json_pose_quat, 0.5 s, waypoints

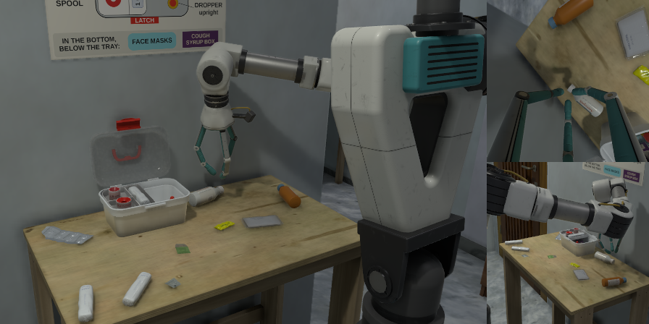R 660 -68 75, 18 -17 -97, -31 93 -22, 20, tips 0 -16 199, 14 9 199, -14 9 200. Base. Camera -397 578 558, 78 -53 -35, -55 -83 3
{"arm": {"position": [0.660, -0.068, 0.075], "rotation": [0.074, -0.164, 0.979, -0.098], "gripper": 0.020, "thumb": [0.000, -0.016, 0.199], "index": [0.014, 0.009, 0.199], "middle": [-0.014, 0.009, 0.200]}, "base": [0.000, 0.000, 0.000]}

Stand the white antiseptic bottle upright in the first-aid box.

{"arm": {"position": [0.662, -0.075, 0.072], "rotation": [0.086, -0.089, 0.988, -0.095], "gripper": 0.019, "index": [0.014, 0.008, 0.199]}}
